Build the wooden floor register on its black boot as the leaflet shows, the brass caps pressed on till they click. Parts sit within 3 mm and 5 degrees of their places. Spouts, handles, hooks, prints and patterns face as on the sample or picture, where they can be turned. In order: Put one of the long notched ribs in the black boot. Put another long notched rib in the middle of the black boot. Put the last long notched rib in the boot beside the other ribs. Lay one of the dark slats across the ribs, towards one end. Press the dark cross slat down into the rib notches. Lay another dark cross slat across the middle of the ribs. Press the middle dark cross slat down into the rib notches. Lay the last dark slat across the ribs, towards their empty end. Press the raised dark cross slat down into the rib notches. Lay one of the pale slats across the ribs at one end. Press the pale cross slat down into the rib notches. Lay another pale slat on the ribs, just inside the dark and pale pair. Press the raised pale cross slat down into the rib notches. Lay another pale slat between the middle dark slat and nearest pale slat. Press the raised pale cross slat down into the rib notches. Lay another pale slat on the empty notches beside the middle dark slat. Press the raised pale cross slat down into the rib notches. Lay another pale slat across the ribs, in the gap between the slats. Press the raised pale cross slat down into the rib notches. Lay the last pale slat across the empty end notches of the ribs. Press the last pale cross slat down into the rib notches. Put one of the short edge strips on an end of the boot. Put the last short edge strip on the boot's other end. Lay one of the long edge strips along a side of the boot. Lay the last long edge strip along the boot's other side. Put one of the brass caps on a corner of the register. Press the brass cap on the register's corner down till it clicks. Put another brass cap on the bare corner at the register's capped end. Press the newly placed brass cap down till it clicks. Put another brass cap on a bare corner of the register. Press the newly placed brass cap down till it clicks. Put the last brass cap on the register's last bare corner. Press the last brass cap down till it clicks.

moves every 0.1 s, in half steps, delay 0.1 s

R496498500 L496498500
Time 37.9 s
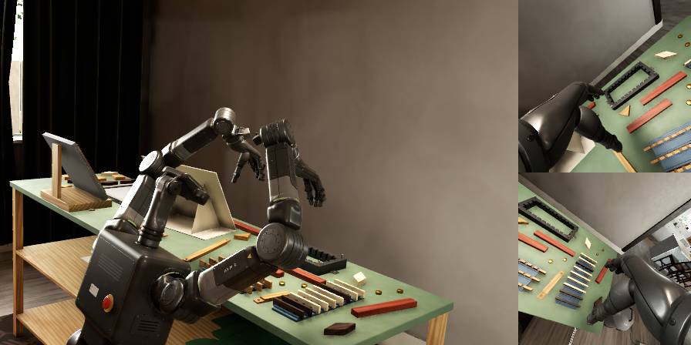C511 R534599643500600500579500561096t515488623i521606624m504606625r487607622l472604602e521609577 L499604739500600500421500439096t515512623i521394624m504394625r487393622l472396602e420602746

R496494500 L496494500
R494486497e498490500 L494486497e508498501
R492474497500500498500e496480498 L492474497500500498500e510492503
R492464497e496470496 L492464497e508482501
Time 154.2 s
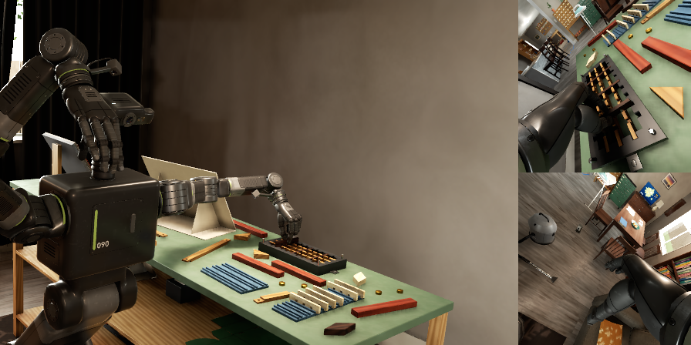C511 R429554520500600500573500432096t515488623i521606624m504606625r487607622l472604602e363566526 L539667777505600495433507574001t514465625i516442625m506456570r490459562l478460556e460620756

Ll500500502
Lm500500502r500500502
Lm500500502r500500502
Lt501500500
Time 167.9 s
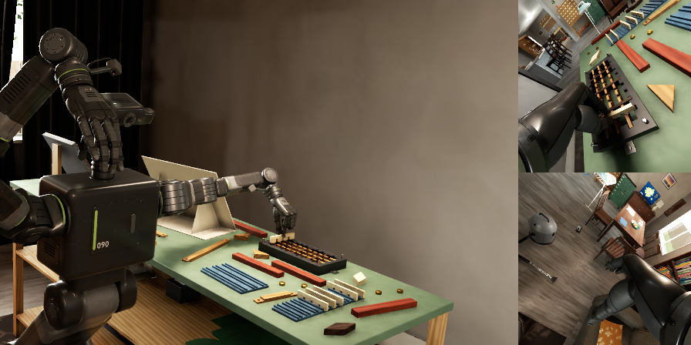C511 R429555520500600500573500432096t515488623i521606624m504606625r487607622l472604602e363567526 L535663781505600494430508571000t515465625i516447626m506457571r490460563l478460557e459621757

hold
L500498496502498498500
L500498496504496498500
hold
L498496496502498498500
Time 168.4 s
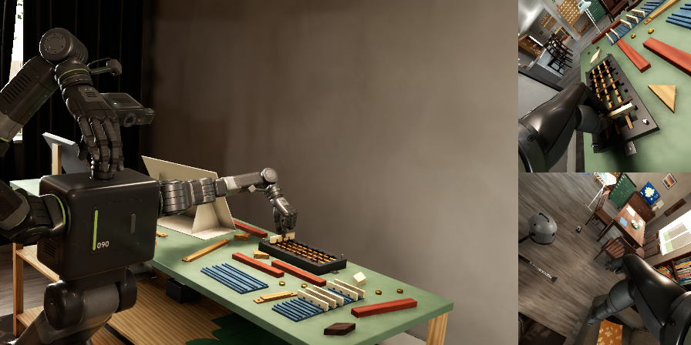C511 R429555520500600500573500432096t515488623i521606624m504606625r487607622l472604602e363567526 L535663781506600496429507570000t515465625i516447626m506457571r490460563l478460557e457622757

L501498494502496498500
L501498494504496498500
L498498496504496498500
L498496496
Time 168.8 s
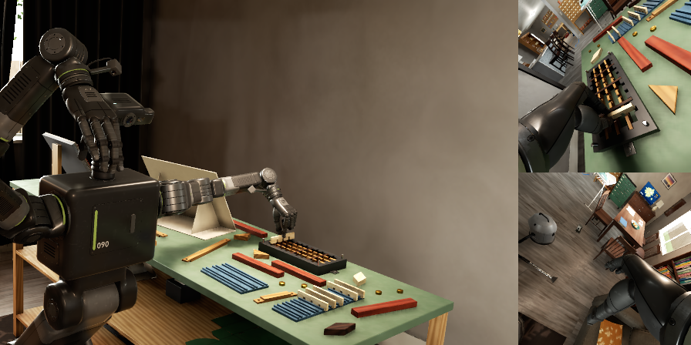C511 R429555520500600500573500432096t515488623i521606624m504606625r487607622l472604602e363567526 L535663781507600498427506569000t515465625i516447626m506457571r490460563l478460557e454623757

L500496496502496498500
L501498494502496498500
L500502496502498498500
L500504496
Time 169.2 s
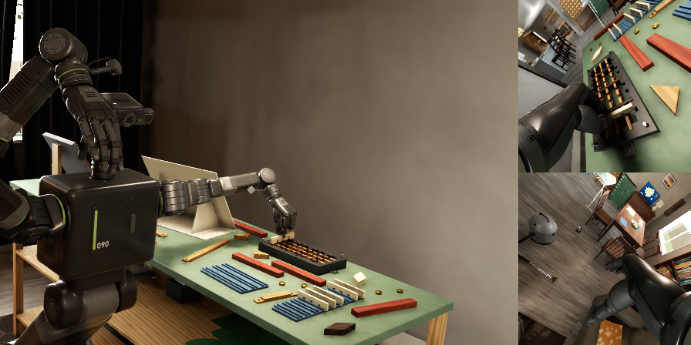C511 R429555520500600500573500432096t515488623i521606624m504606625r487607622l472604602e363567526 L535663781508600500426506567000t515465625i516447626m506457571r490460563l478460557e452623757

L500504498
L500504498
L498502496
L498500496500500502500
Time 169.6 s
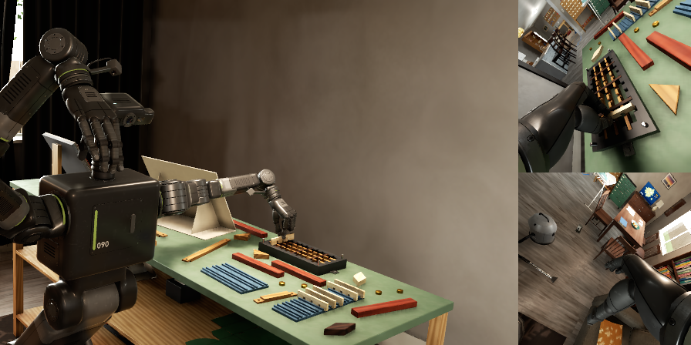C511 R429555520500600500573500432096t515488623i521606624m504606625r487607622l472604602e363567526 L535664781508600500426506567000t515465625i516447626m506457571r490460563l478460557e452624757

L498502498496500504500
L502504498493500507500
L502504498
L502502498
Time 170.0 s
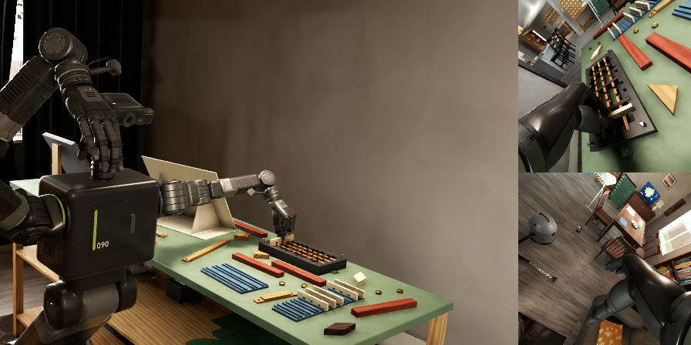C511 R429555520500600500573500432096t515488623i521606624m504606625r487607622l472604602e363567526 L535665781506600497426506567000t515465625i516447626m506457571r490460563l478460557e454624757

L500502498
hold
L500502498
hold
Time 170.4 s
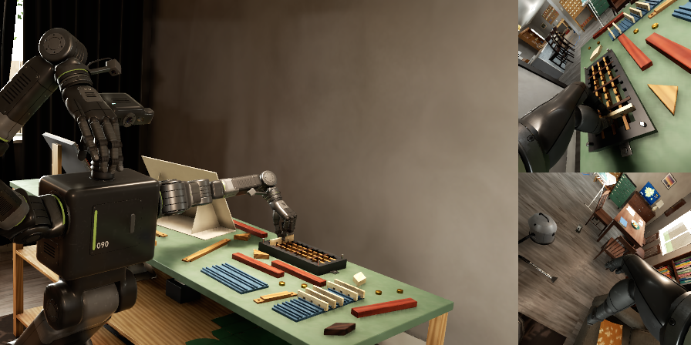C511 R429555520500600500573500432096t515488623i521606624m504606625r487607622l472604602e363567526 L535666781505600497426506567000t515466625i516448626m506457571r490460563l478460557e455623757

hold
L500498496
Lt501496499
Lt500499499
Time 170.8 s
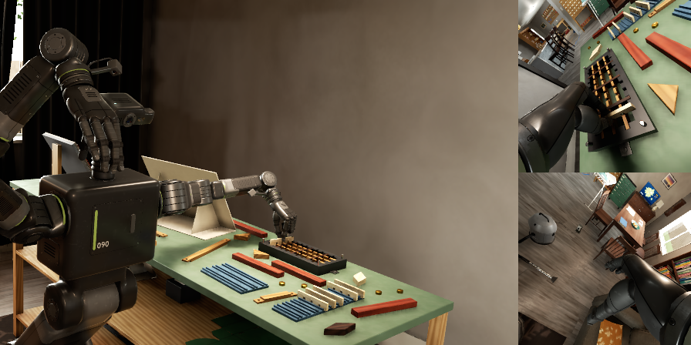C511 R429555520500600500573500432096t515488623i521606624m504606625r487607622l472604602e363567526 L535667781505600497426506567000t515466625i516448626m506457571r490460563l478460557e455624757

Lt500501500i500499500
Lt500501500i500498501
Lt500501500i499497501
Lt500502500i499496501
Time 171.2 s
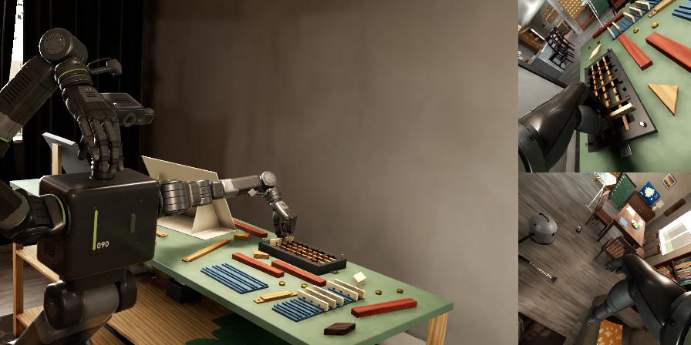C511 R429555520500600500573500432096t515488623i521606624m504606625r487607622l472604602e363567526 L535666781505600497426506567001t514468625i517448626m506457571r490460563l478460557e455624757

Lt501505499i499492500m500500501
Lt500506500i498486501m500500502r500500502l500500501
Lt500502499i499491499m500500503l500500502
Lt500498500i499496499r500500502l500501502
